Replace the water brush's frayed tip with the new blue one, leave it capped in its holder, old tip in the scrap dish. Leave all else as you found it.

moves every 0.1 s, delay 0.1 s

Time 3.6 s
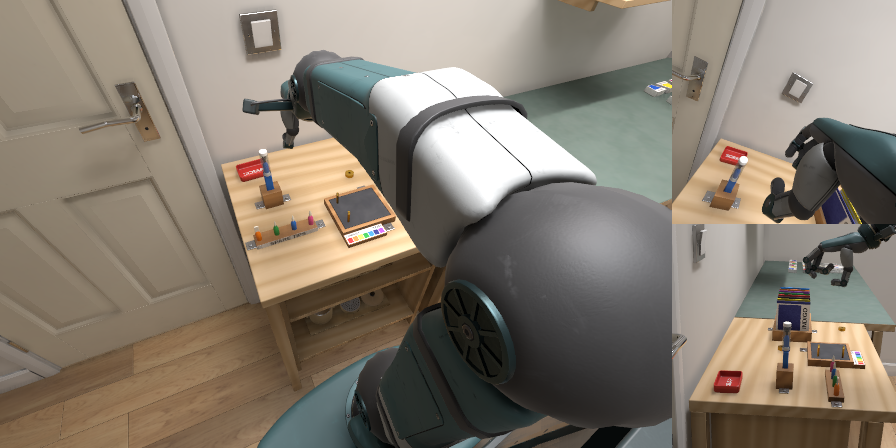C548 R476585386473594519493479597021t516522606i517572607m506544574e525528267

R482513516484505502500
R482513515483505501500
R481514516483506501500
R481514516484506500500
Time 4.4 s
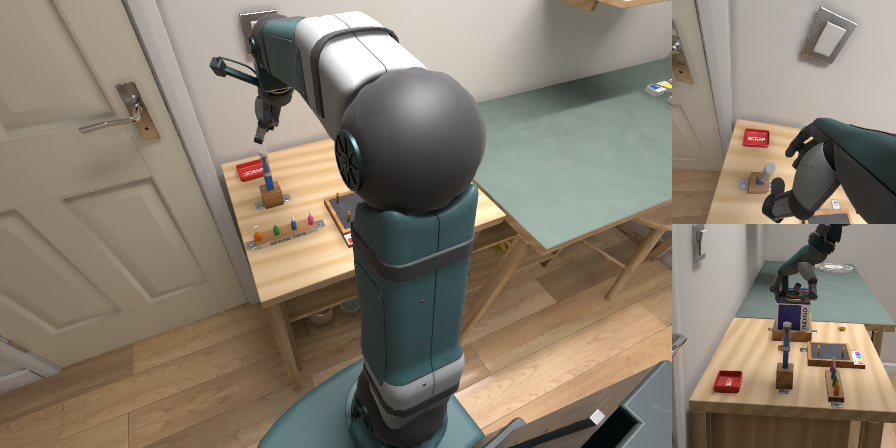C548 R462596396470594482508521597021t516522606i517572607m506544574e512530298

R496530503489511500500
R499527501492510500500
R500522500494507500500
R501513500497504500500
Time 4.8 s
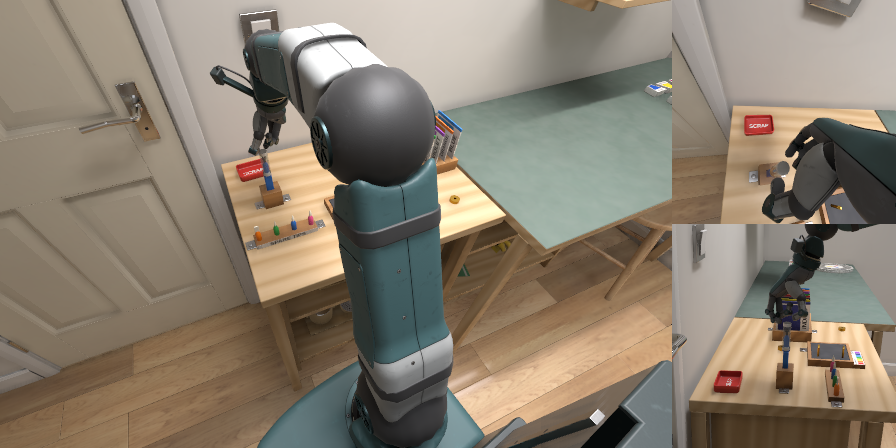C548 R458608399466589470523539589021t516522606i517572607m506544574e508534308

hold
hold
R500499500500500500500
Rt501505500i501496500
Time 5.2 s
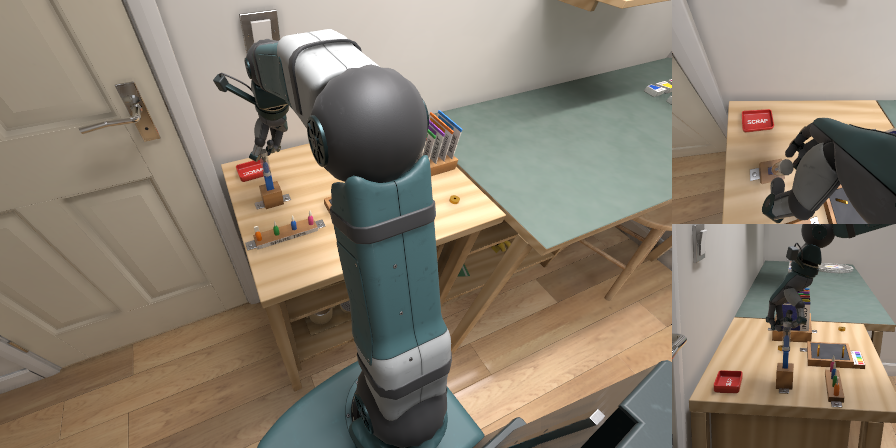C548 R458612399465588468527542587021t516522606i517572607m506544574e507535309

hold
Ri501496500
Rt500502500i500496501
Ri500496501
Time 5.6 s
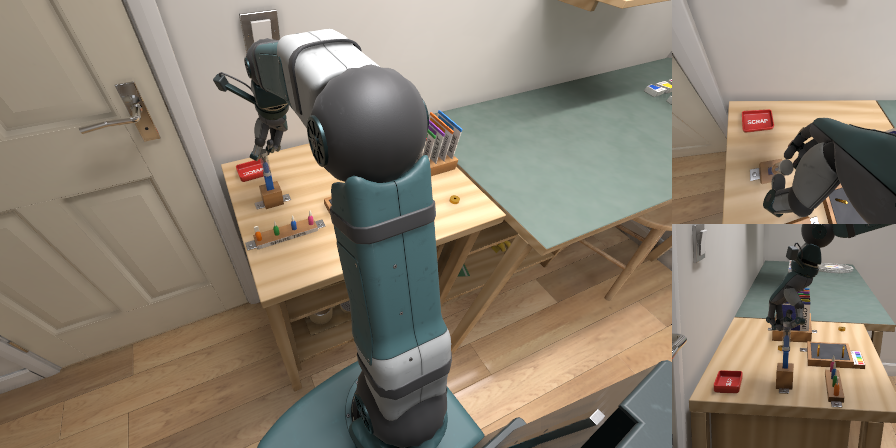C548 R458611399465588468527542587015t517526606i518568607m506544574e507535309

Rt500502500i500495500
Rt500503500i500495500
Rt501504500i501495500
Rt500502499i500497498
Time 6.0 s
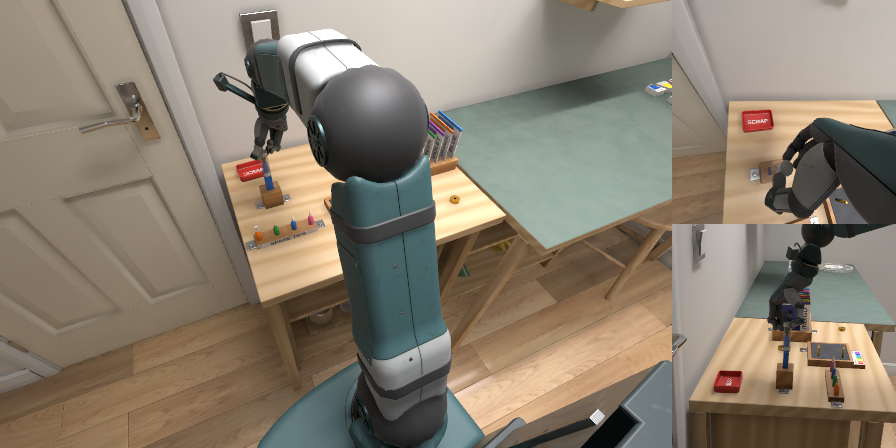C548 R458611399465588468527542587010t517528607i518563609m506544574e507535309

Rt501509496i502491495m500500497
Rt501515492i503485490
Rt501517492i503484491m500500497
R500500499500499500500t502518492i504482491m500500497
R499500499500495498500m500500497
R499500500501490497500m500500497
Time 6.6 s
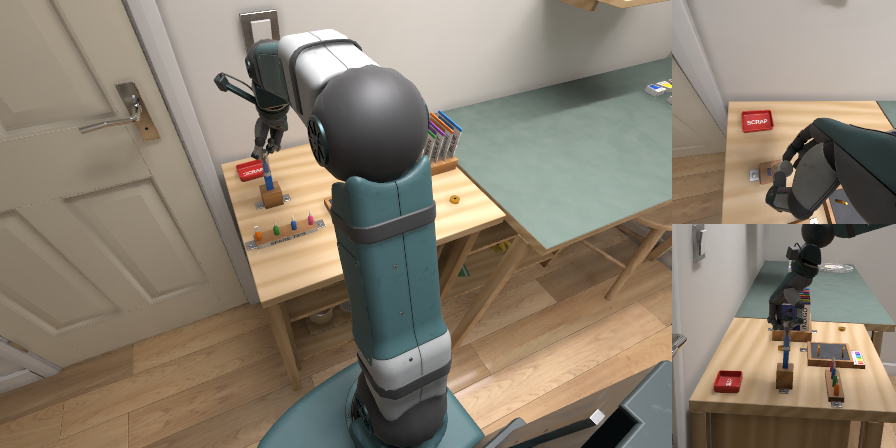C548 R459612399465588469526541587009t517529606i518563608m506544571e507535309

R498500500501487496500m500500497
R498500499501485496500
R497500499501484495500t501517491i504482489m500500497
R497500499501484495500
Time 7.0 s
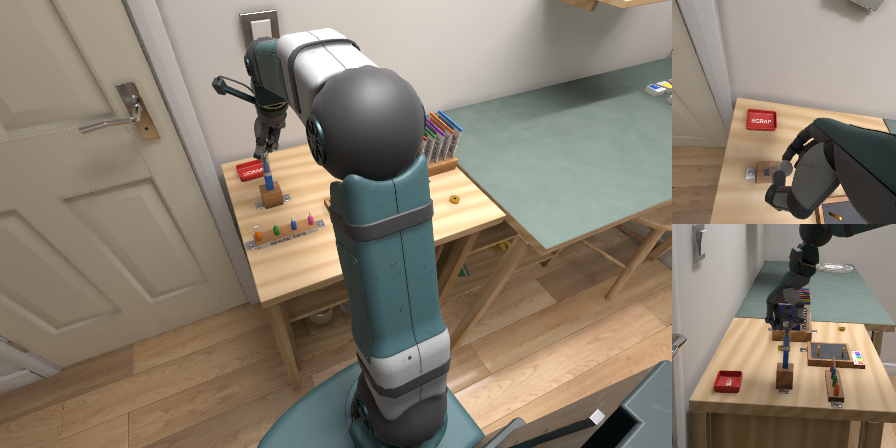C548 R459611399474590466515539591008t518530607i518563608m506544567e507535310

R497500499502484496500m500500497
R497499499502484496500
R497499499501484496500
R496499499501484496500t498516492m500501499
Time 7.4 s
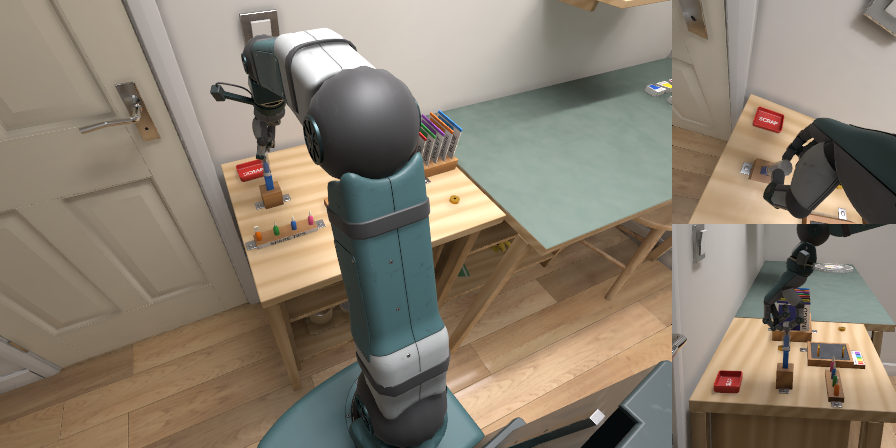C548 R460612399488593464496536593008t521530606i518562608m506544564e506536311

R496500499501484496500
R497500499501484496500
R497500499501484496500
R497500499502484496500
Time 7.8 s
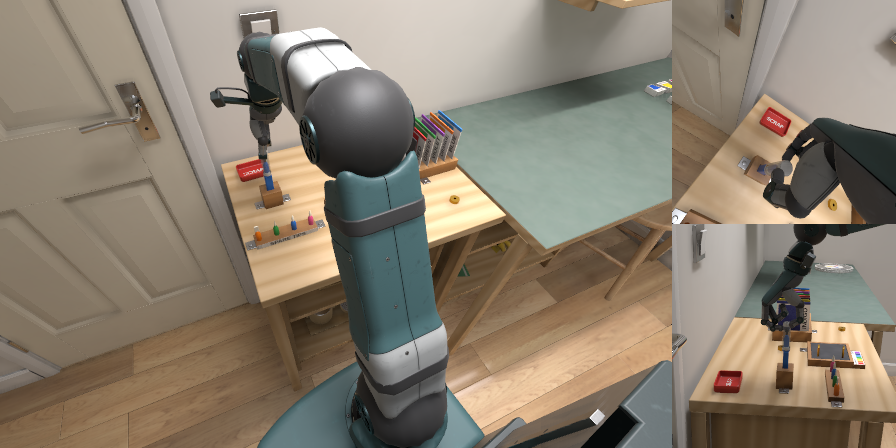C548 R460611399502594465477534591007t521531606i518562608m506545563e505537313

R497500499502484496500
R497500499501484496500
R497500499501484495500t496515492
R497500499501484496500
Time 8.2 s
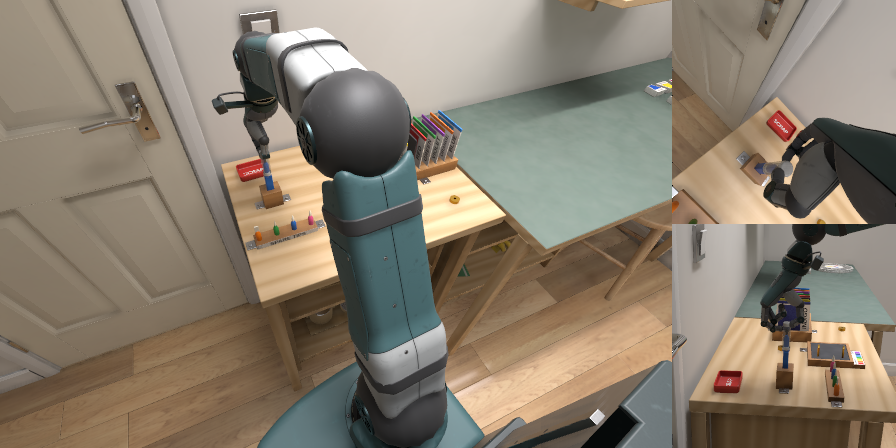C548 R460611399515594471458533585007t521531606i518562608m506545563e504537313

R498500499501485496500
R499500499501487496500t498511495i503487492
R499500499500492498500t500504498i501495498
Rt501499500i500501500
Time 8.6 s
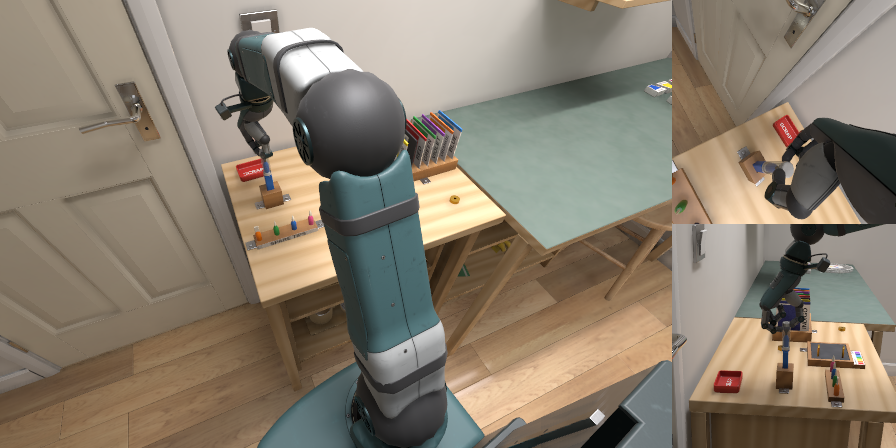C548 R460611399528594478441534573007t520531606i518562608m506545563e504537313

Rt501497500i499503500
Rt500494500i499505500
Rt498494500i499506499m500499505
R500500500500500500500t497497500i499504499m500498507
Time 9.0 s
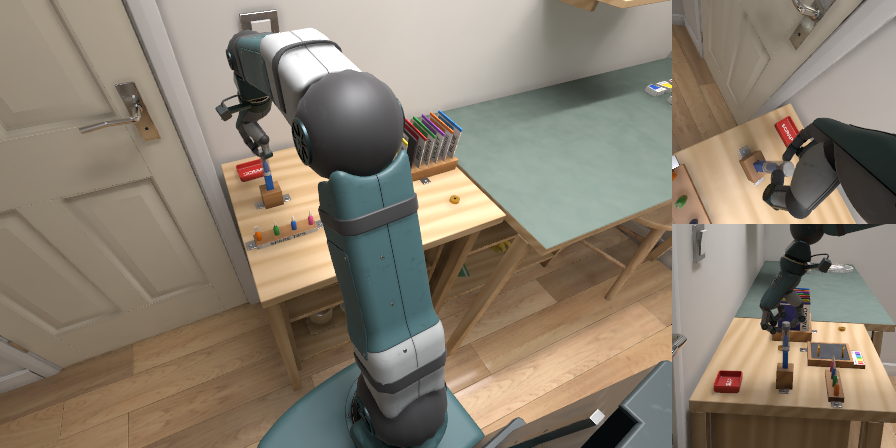C548 R460611399529593479440535572012t521528606i518565608m506545563e503538314

Rt497500500i500501500m500498508
Rm500500506
R500500500503504503500m500501504
R501499500507507506500m500501503
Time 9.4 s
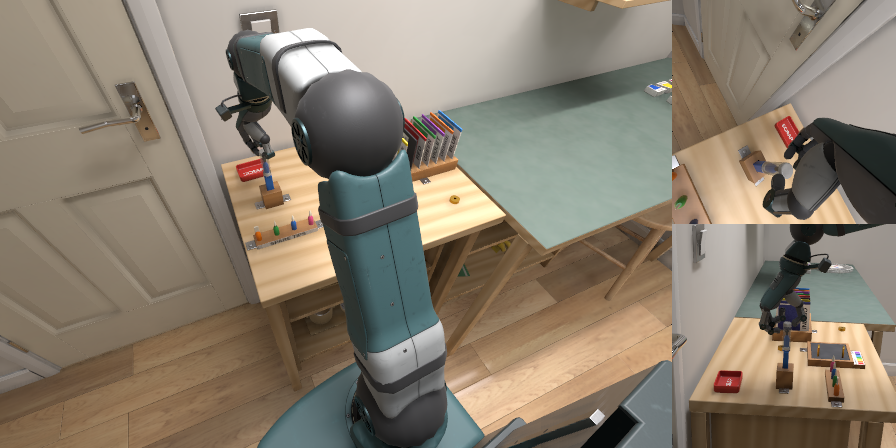C548 R460611399529593479440535572015t518525606i517568608m506543571e503538314

R501498499509509508500
R501498499510510509500
R501499499510510510500
R501499499510510510500
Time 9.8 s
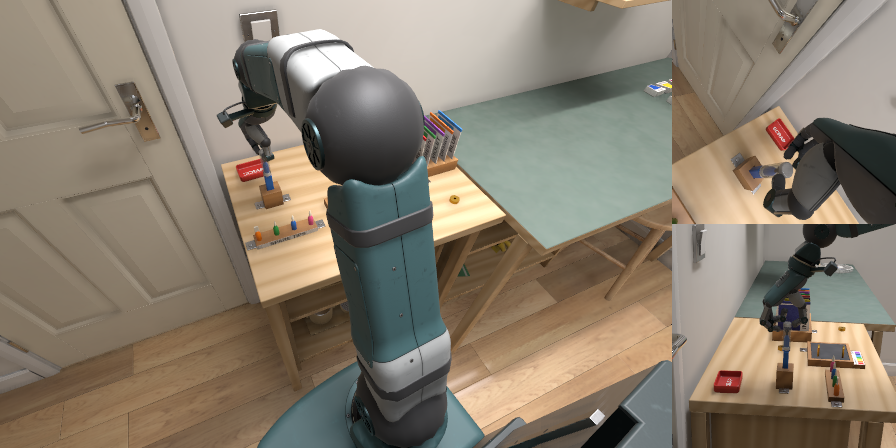C548 R459611400517598487446520582015t517526606i517568608m506544574e507534307

R501499499509509510500
R501499500508508509500
R501499500505505506500
R500500500
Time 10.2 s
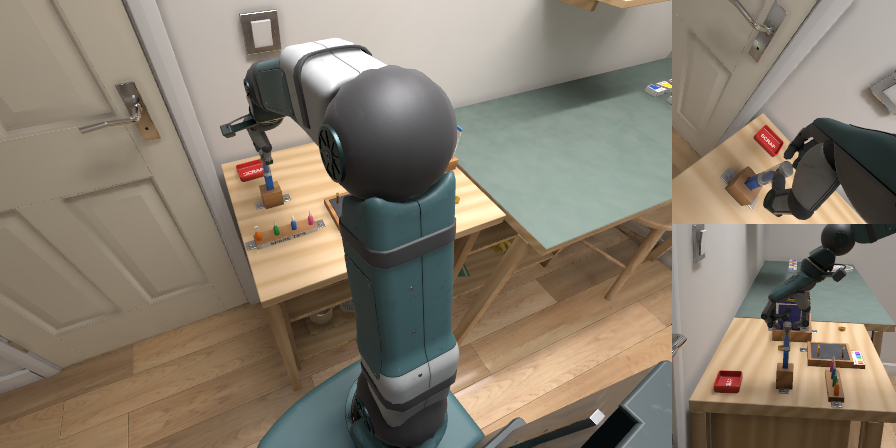C548 R459611400502600499456502590015t517526606i517568608m506544574e510531300

hold
hold
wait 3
Rt500505500i500495500
hold
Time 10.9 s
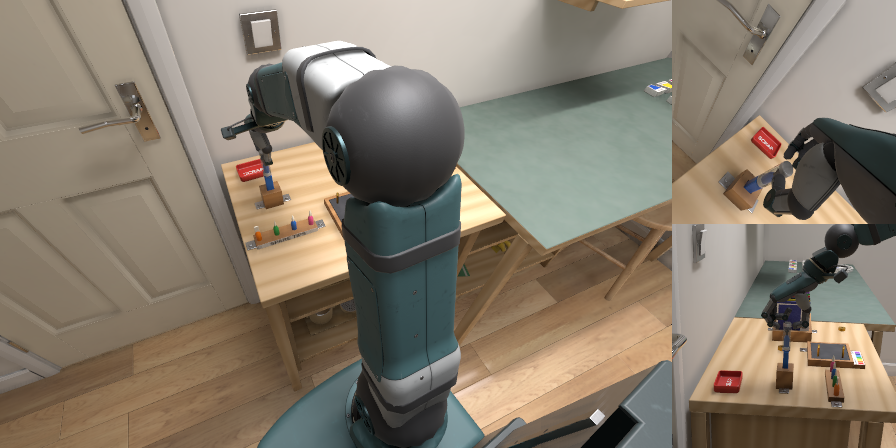C548 R459611400500600500457500590015t517526606i517568608m506544574e511531299

Ri500495500
Ri501495500
Rt500501500i501495500
Rt500502500i501494500
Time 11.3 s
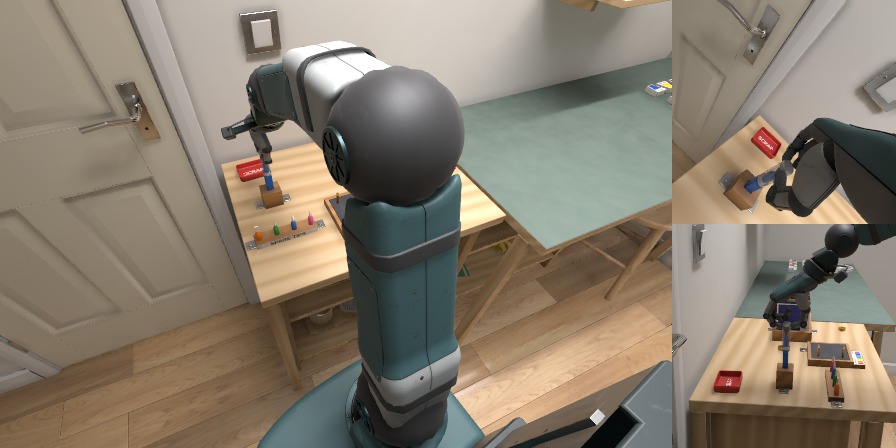C548 R459611400500600500457500590007t517531606i518562608m506544574e511531299

Rt500500499i500498498
Rt500503498i500497497m500500498
Rt501506497i501494496m500500497
Rt501506497m500500497
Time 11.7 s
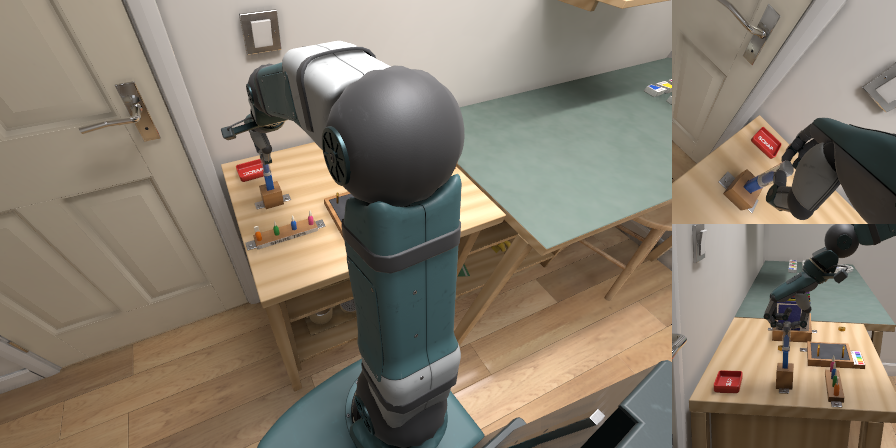C548 R459611400500600500457500590006t518531606i518561608m506544573e511531299

Rt501507497i502491496m500500497
Rt500507497m500500497
Rt500504498i501493497m500500497
Rt499503498i500495497m500500497
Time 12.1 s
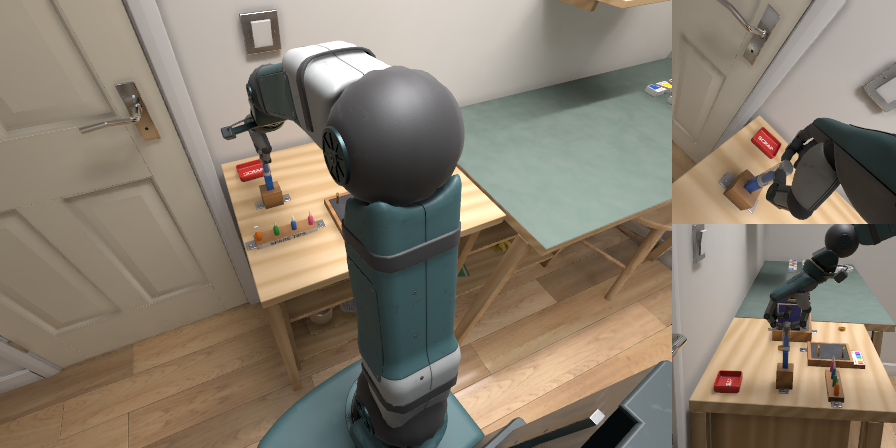C548 R459611400500600500457500590006t518531606i519561608m506544570e511531299

Rm500500497
Rt500503498m500500497
Rm500500497
hold
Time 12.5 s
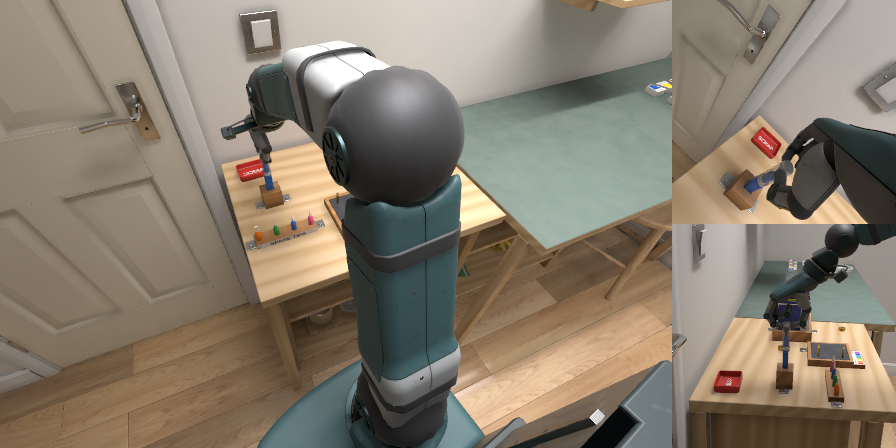C548 R459611400500600500457500590006t518532606i518561608m506544565e511531299

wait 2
Rt501505498i501496498m500500501
Rt500498500i500504500m500500503
Ri500505500
Rt501497500i499504500m500500503
Rm500500502
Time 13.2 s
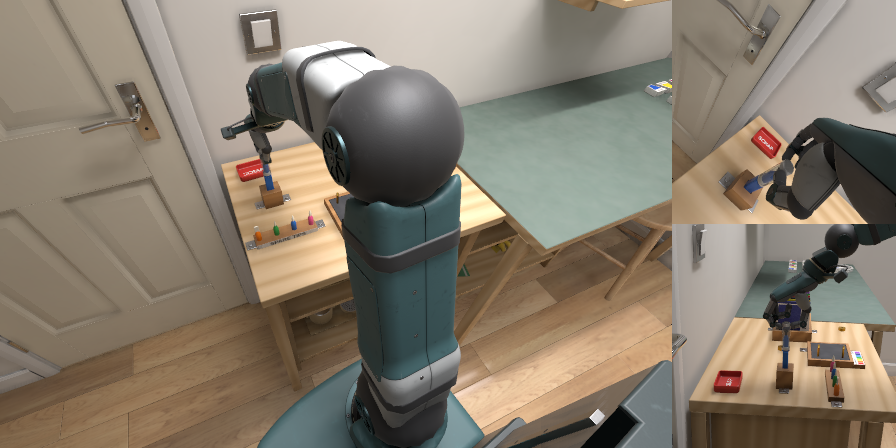C548 R459611400500600500457500590007t518531606i518563608m506544566e511531299

Rt502499500m500500502
Rt501501500i500499500m500500502
Rt501504499i501495499
Rt500509497i502490497
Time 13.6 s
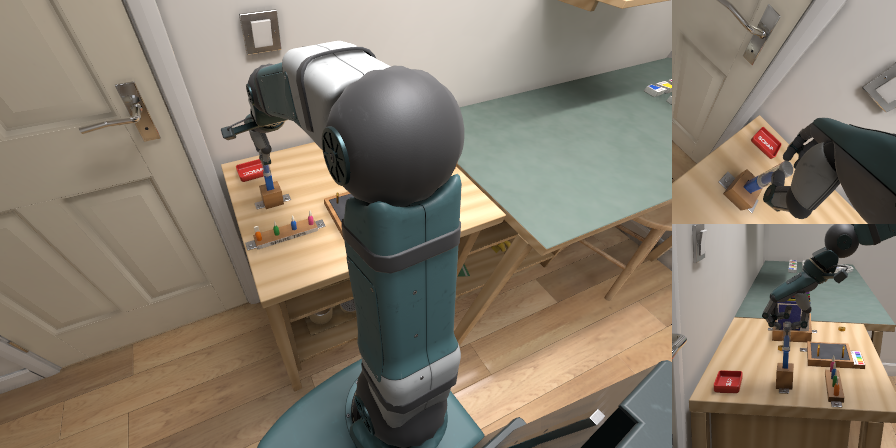C548 R459611400500600500457500590011t520529606i517565608m506544569e511531299

Rt500512496i502488496m500500501
Rt497510497i501490496
Ri502490496m500500501
Rt497510496i503489495
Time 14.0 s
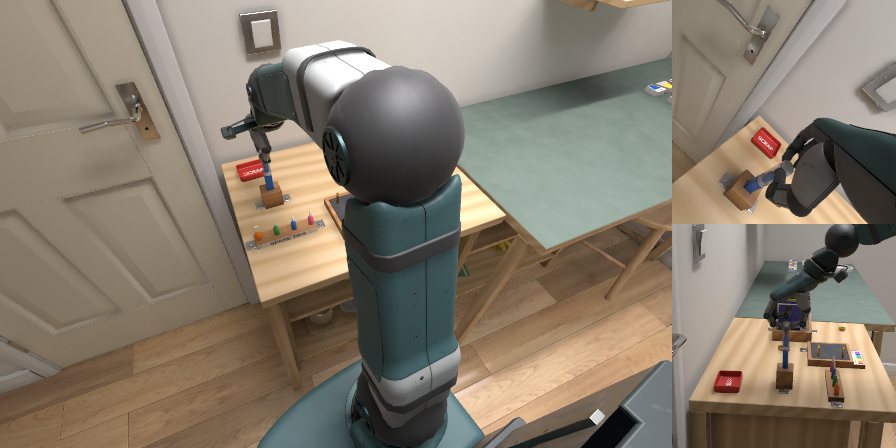C548 R459611400500600500457500590005t519533606i518562609m506543570e511531299

Rt497510495
hold
Rt499511495i502489494
Rt499512495i502489495m500500501
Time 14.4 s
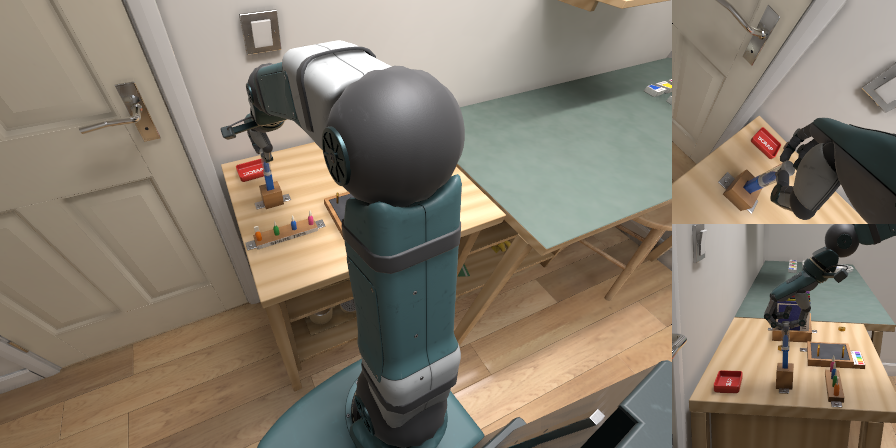C548 R459611400500600500457500590003t514533606i521560609m506544571e511531299

Ri501489495
Rt501512496
Rt498499501i503502501
Rt496496500i504506501
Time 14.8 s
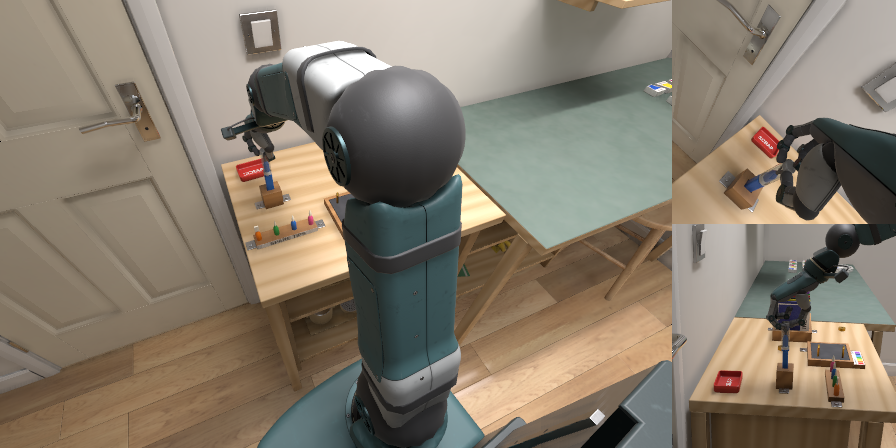C548 R459611399500600500457500590000t509536606i526554607m506544571e511531299

Rt496496500i504507501
Rt500497500i500506501
Rt506497500i494506500
Rt512497500i490505500
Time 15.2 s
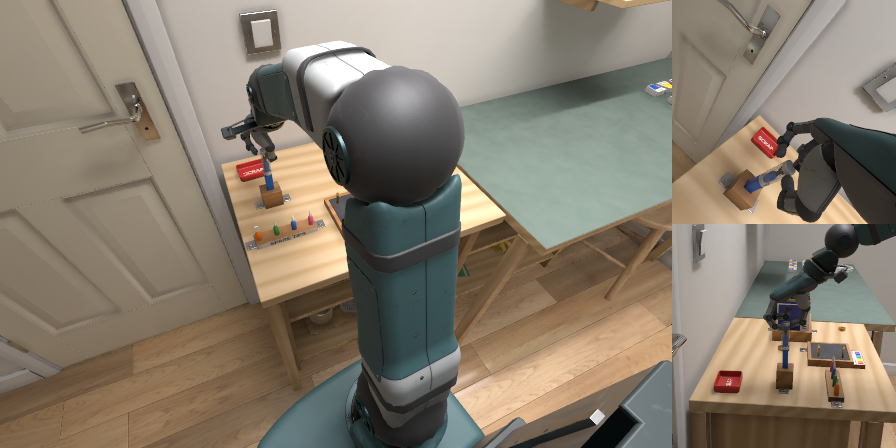C548 R459611400500600500457500590006t507532606i528562608m506544571e511531299

Rt512497500i491503500
Rt507501500i494498500
Rt503506498i499492498
Rt500511496i501487496
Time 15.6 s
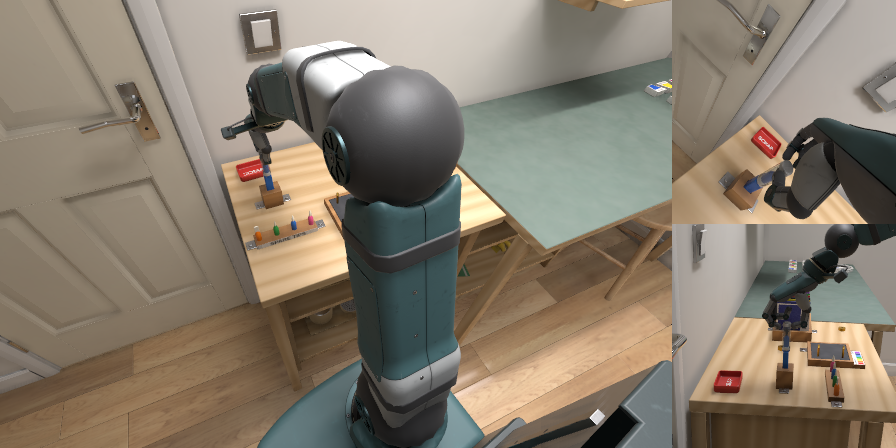C548 R459611400500600500457500590010t519529606i518565608m506544571e511531299

Rt498510497i502488496
Rt498510497
Rt497510496
Rt498510495i503489494
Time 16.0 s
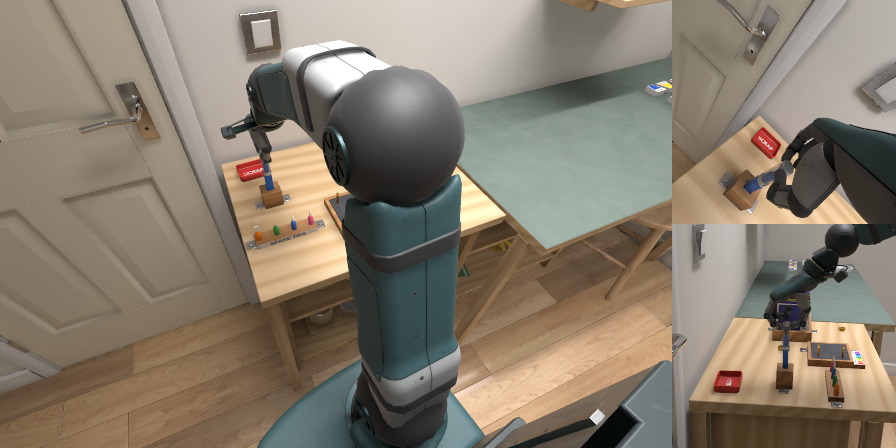C548 R459611400500600500457500590005t518532607i518561609m506544571e511531299

Rt498511495
Rt498512495
Ri502489495
Rt500512495i501489495
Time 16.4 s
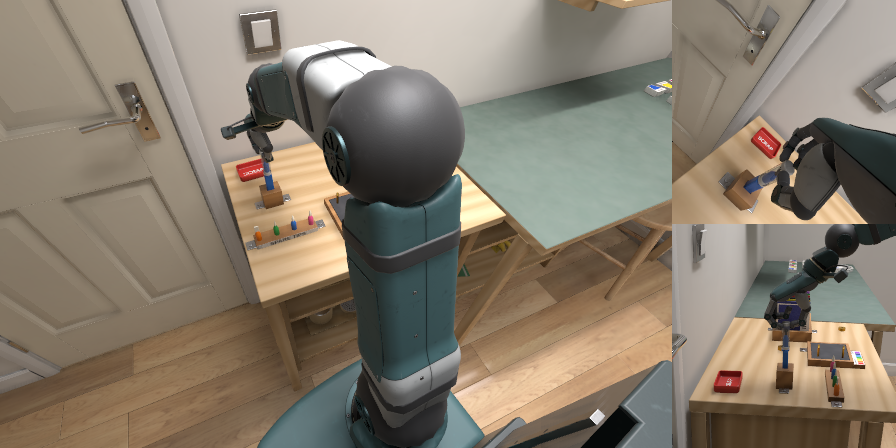C548 R459611400500600500457500590003t513534606i522560608m506544571e511531299

Rt501512496i500489495
Rt497501500i502501500
Rt497498501i504504501
Rt496496500i504506501
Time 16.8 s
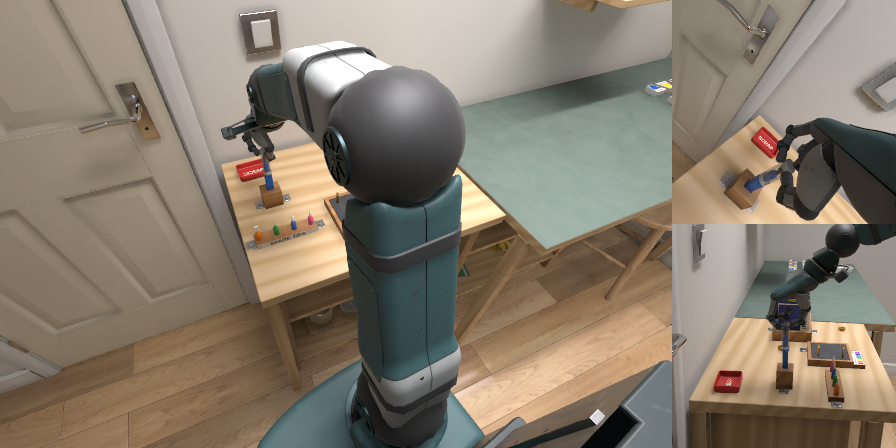C548 R459611400500600500457500590000t508535606i526556607m506544571e511531299

Rt499497500i502505501
Rt504497499i496505500
Rt510497500i491505500
Rt512497500i489504500
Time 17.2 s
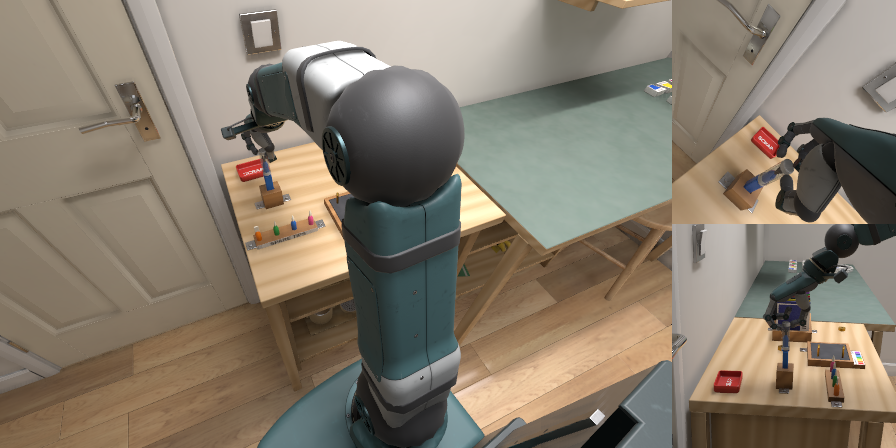C548 R459611400500600500457500590007t509531606i527563608m506544571e511531299

Rt509500500i493501500
Rt504504499i497495499
Rt501509497i501489497
Rt501511497i502487496
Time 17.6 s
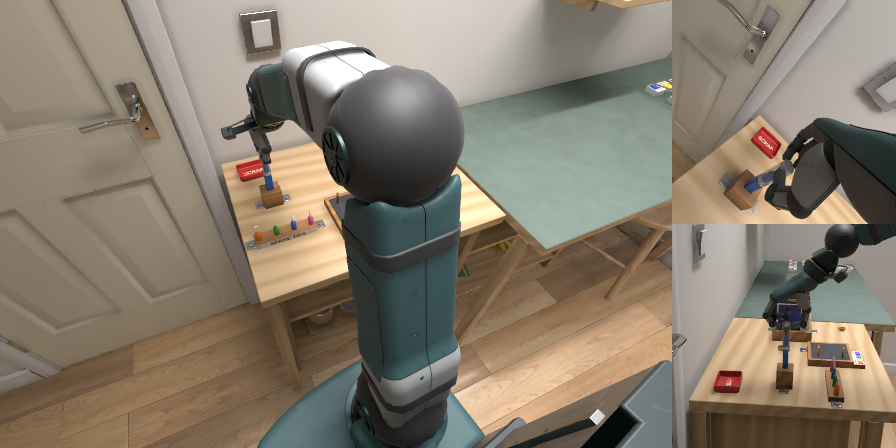C548 R459611400500600500457500590007t519532606i518563608m506544571e511531299

Rt498510497i502489496
hold
Rt497510495
Rt497511495i502489494
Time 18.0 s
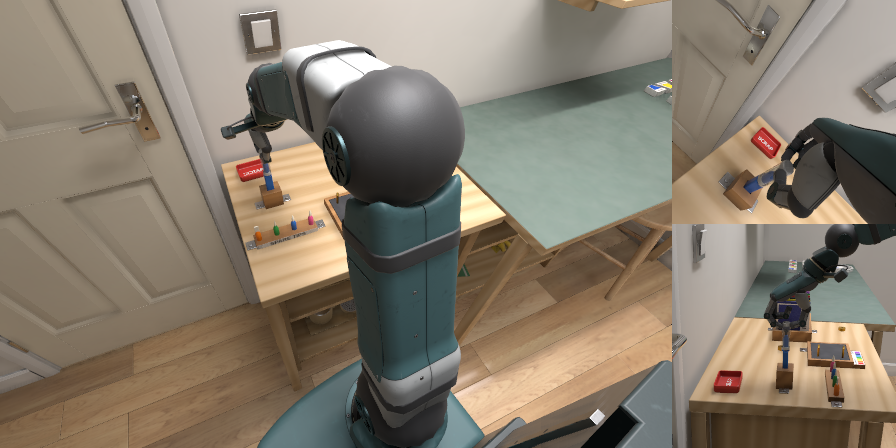C548 R459611400500600500457500590005t517532607i518561609m506544571e511531299

Ri503488494
Rt498512495
Rt499513495i502488495
hold
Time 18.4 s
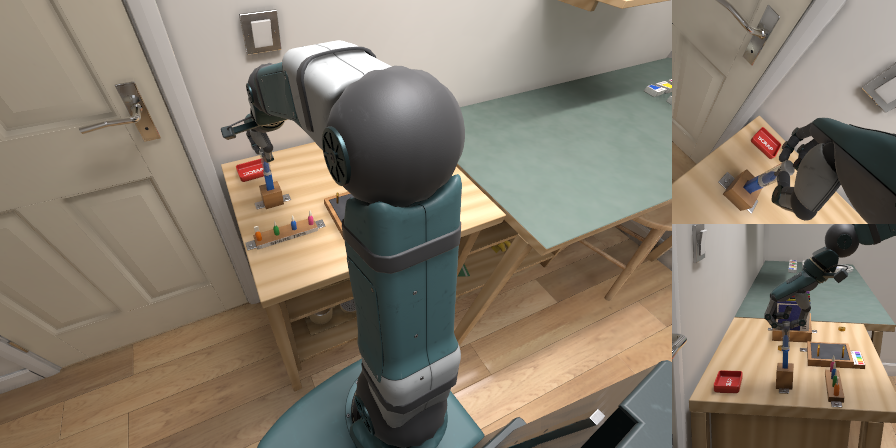C548 R459611400500600500457500590003t512533606i522559609m506544571e511531299

hold
Rt498500500i504501500
Rt496497500i505504500
Rt497496500i505505500
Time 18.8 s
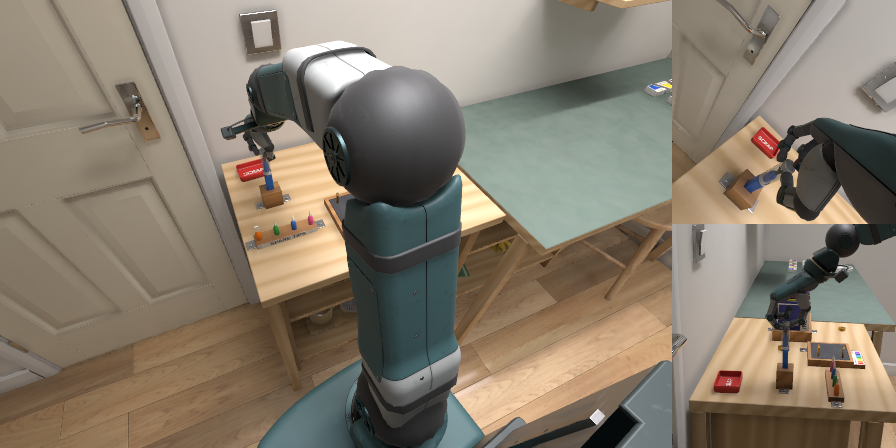C548 R459611400500600500457500590000t508535606i526557608m506544571e511531299

Rt502497500i500506500
Rt508497500i493505500
Rt512497500i489504500
Rt511498500i491502500
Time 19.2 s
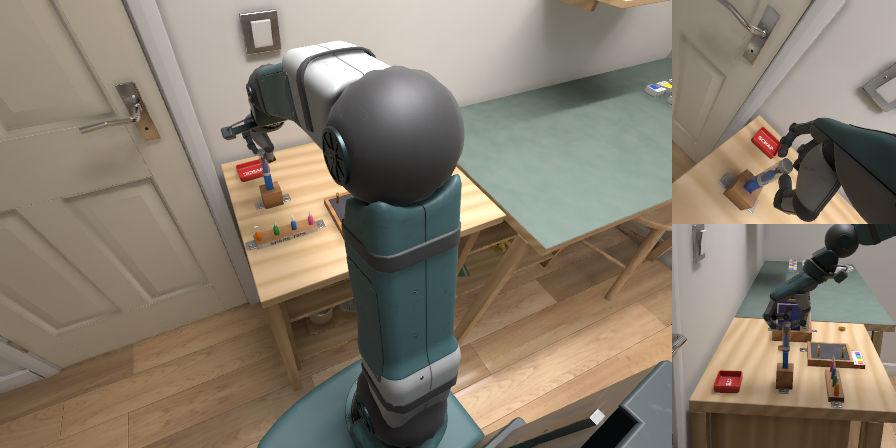C548 R459611400500600500457500590008t511531606i525564608m506544571e511531299

Rt506502499i495497499
Rt502507498i499491498
Rt500511496i501487496
Rt498510497i502489496
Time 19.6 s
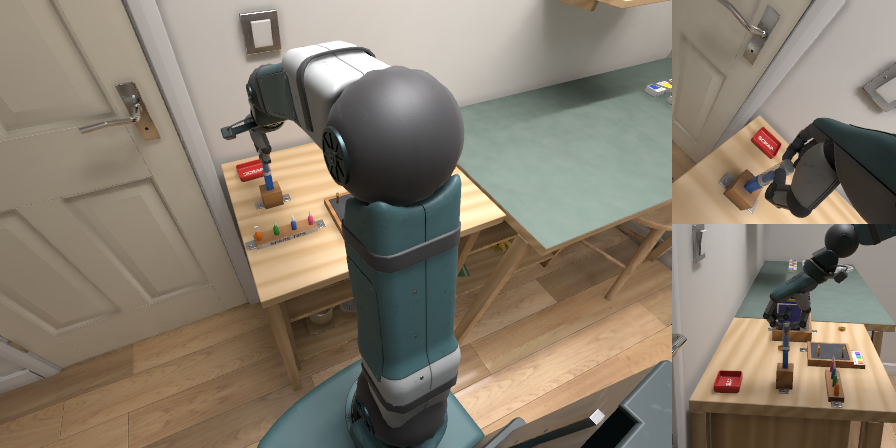C548 R459611400500600500457500590006t519532606i518562608m506544571e511531299

hold
Rt497510496
Rt498510495i503489494
Rt497511495
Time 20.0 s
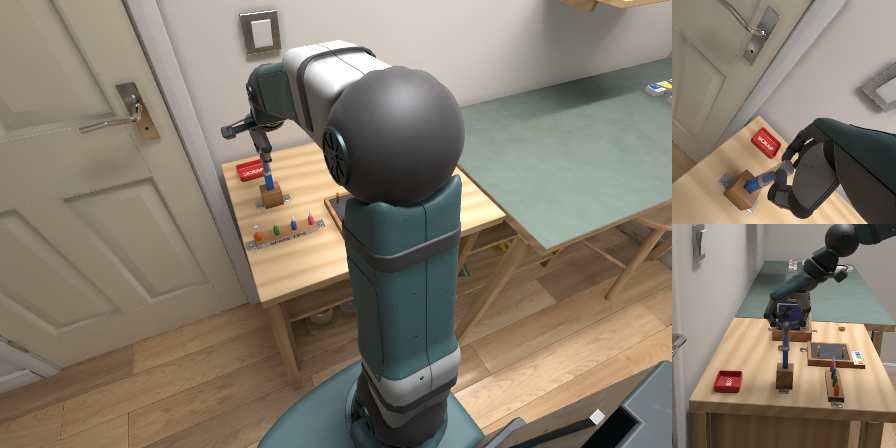C548 R459611400500600500457500590005t517532607i518562609m506544571e511531299

Rt498512495i503488494
Rt499512495i502488495
Rt500512495
Rt501512496
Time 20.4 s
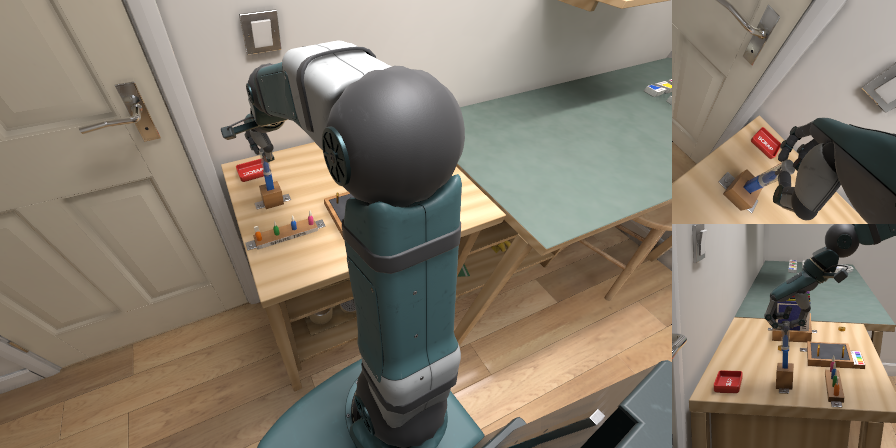C548 R459611400500600500457500590001t511534606i524558608m506544571e511531299

Rt498501500i503500500
Rt497498500i505503500
Rt497496500i505505501
Rt500497500i501506501
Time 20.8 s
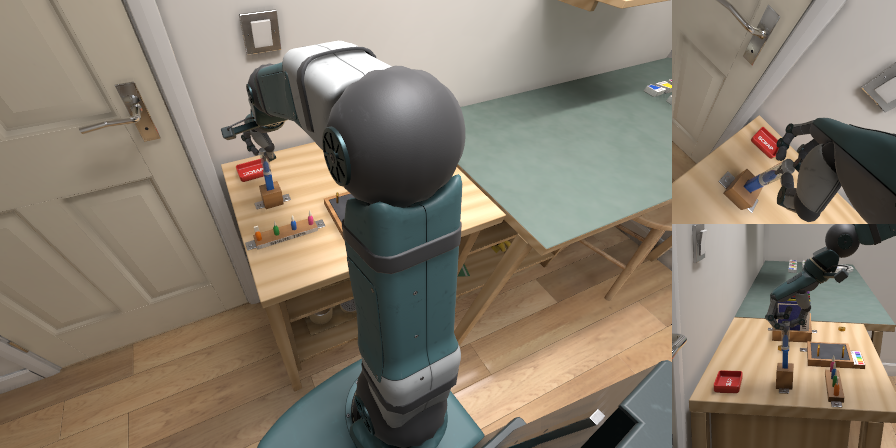C548 R459611400500600500457500590002t507534606i528558608m506544571e511531299

Rt506497500i495506500
Rt511497500i490505500
Rt512497500i490503500
Rt507500500i493499500
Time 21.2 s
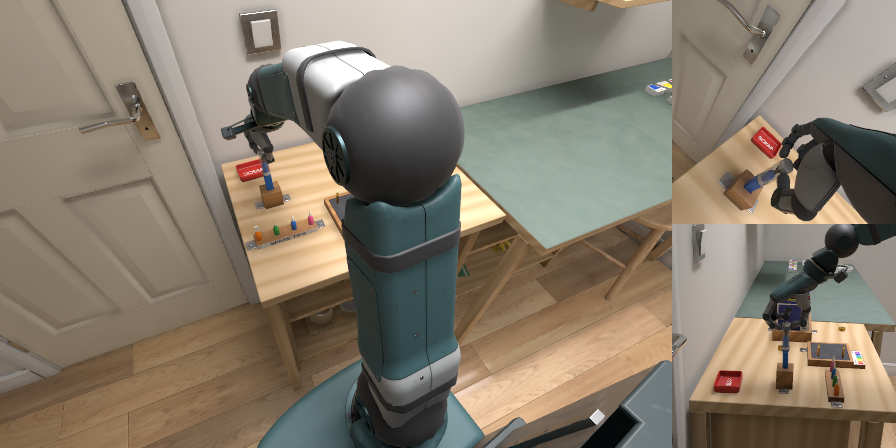C548 R459611400500600500457500590009t512531606i524565608m506544571e511531299

Rt503505498i498493498
Rt501510497i501488496
Rt501511496i502488496
Rt498510497
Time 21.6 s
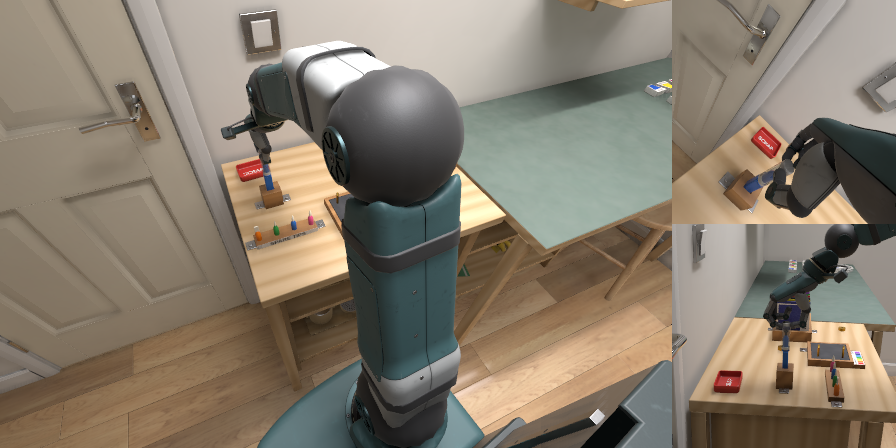C548 R459611400500600500457500590006t519532606i518562608m506544571e511531299

hold
Rt497510496i502489495
Rt497511495i503489494
Rt497511495i503488494
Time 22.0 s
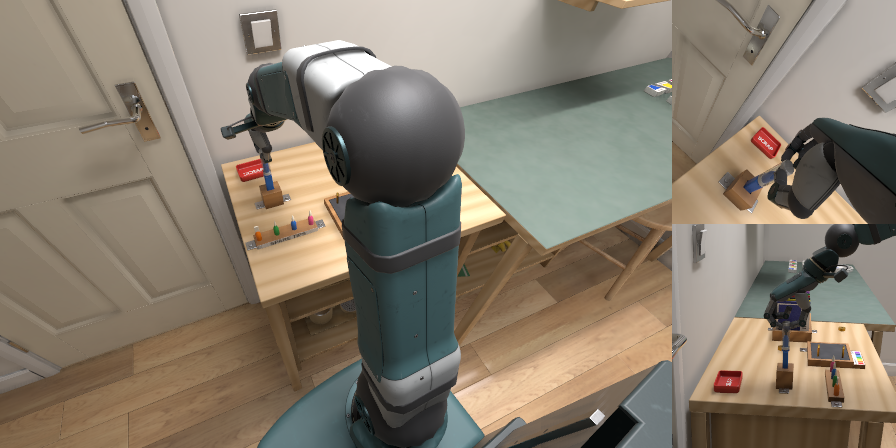C548 R459611400500600500457500590005t516533607i519561609m506544571e511531299

Rt498512495
Rt500512495i501489495
Rt501512495i500489495
hold
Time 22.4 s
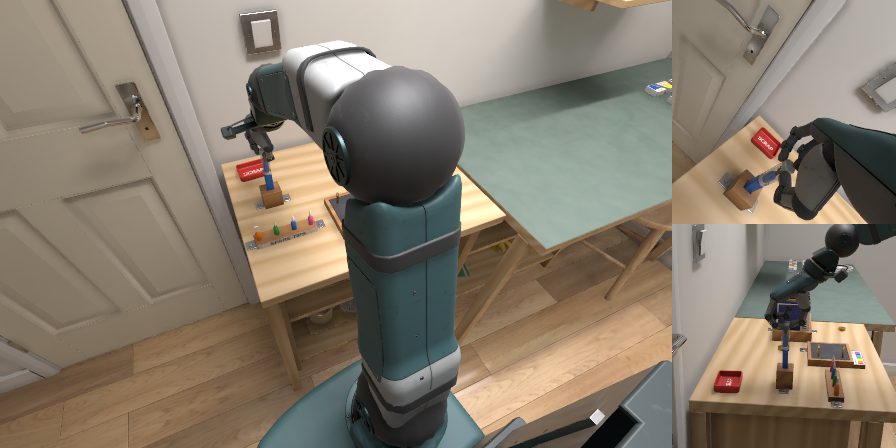C548 R459611400500600500457500590001t510535606i524558608m506544571e511531299

Rt496499500i503502500
Rt496497500i505505500
Rt498496501i503506501
Rt503496500i498506501
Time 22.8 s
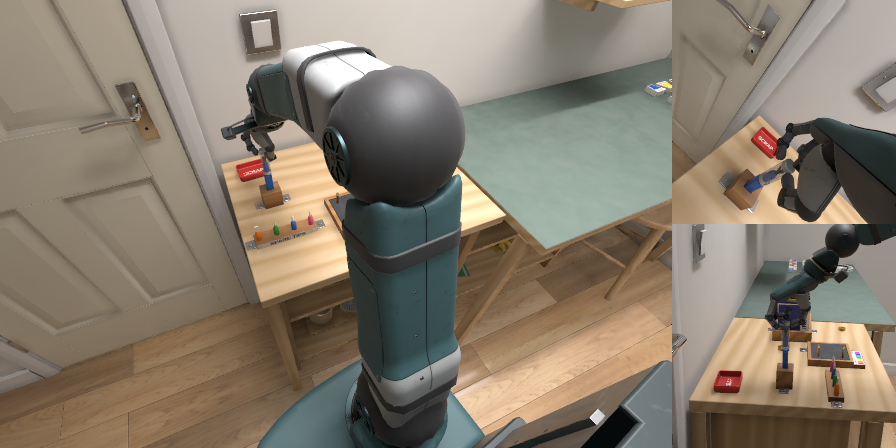C548 R459611400500600500457500590002t507534606i528558608m506544571e511531299

Rt509496500i492505500
Rt512497500i489504500
Rt510499500i492501500
Rt505503499i496496499
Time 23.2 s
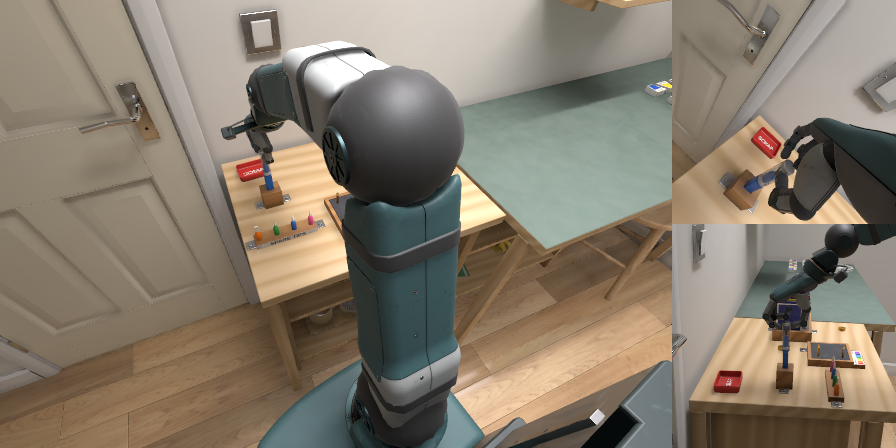C548 R459611400500600500457500590010t514530606i522565608m506544571e511531299

Rt502508497i500490497
Rt501512496i502487496
Rt498510497
hold
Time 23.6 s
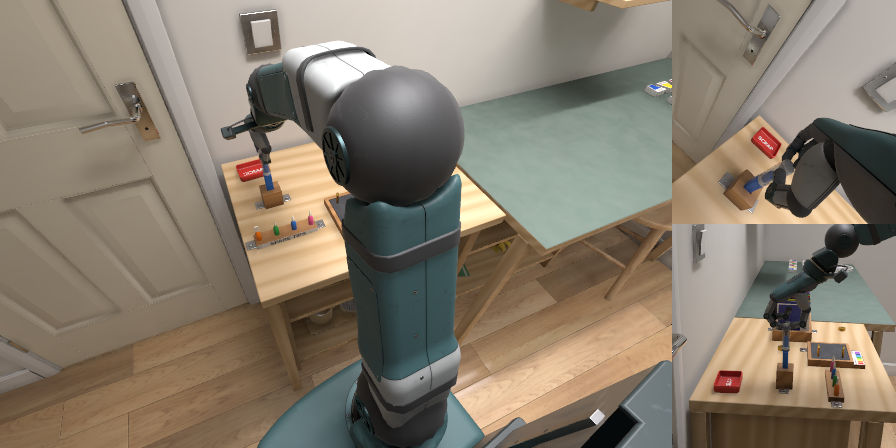C548 R459611400500600500457500590006t519532606i518561608m506544571e511531299

Rt497510496i502490495
Rt497511495i502489494
Ri502489494
Rt498512495i502488494
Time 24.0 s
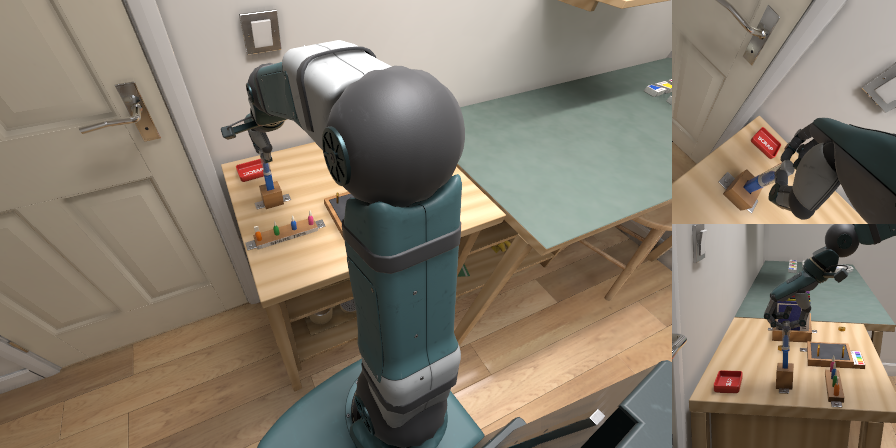C548 R459611400500600500457500590005t515533607i520561609m506544571e511531299

Rt499512495i502488495
Rt500513495
Ri500489495
Rt498500500i504500500
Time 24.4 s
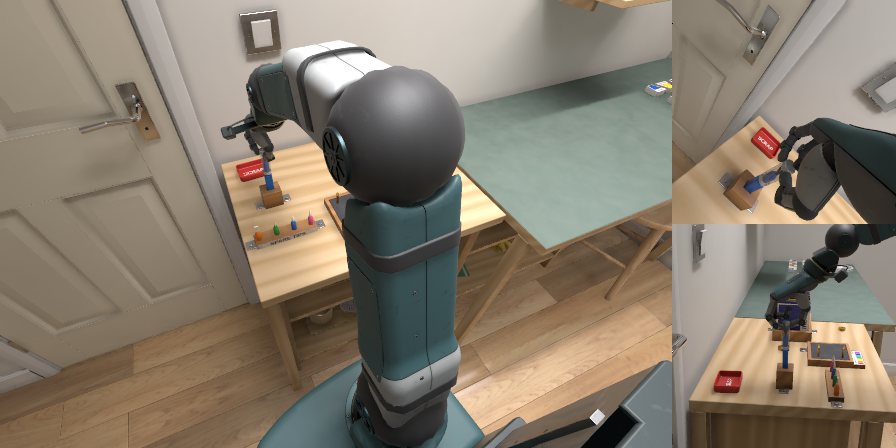C548 R459611400500600500457500590001t510534606i524558608m506544571e511531299

Rt497497500i505504500
Rt497496500i504506501
Rt501497500i500506500
Rt507497500i494505500
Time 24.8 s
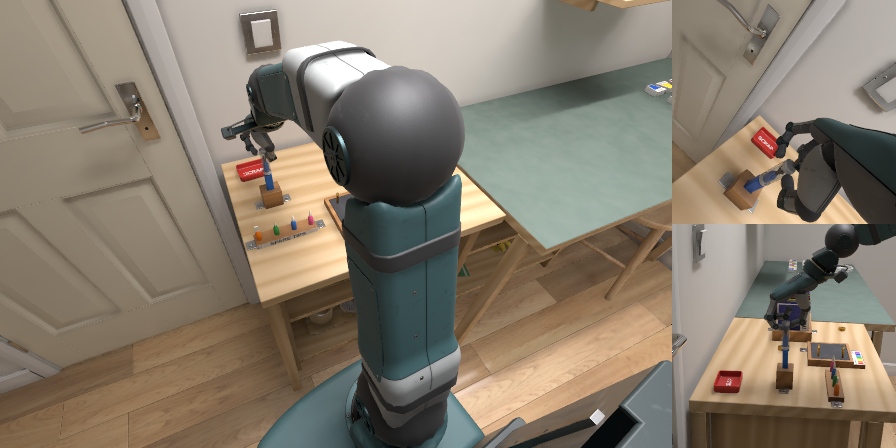C548 R459611400500600500457500590005t506532606i530561608m506544571e511531299

Rt511497500i489505500
Rt511498500i490503500
Rt507501499i494498499
Rt503506498i499492498
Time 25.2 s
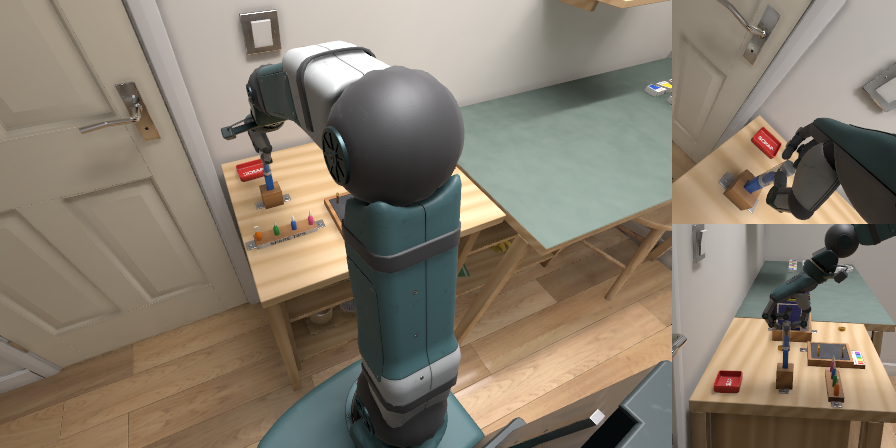C548 R459611400500600500457500590010t518529606i519566608m506544571e511531299

Rt501511497i502487497
Rt498510497i502488496
hold
Rt497510496
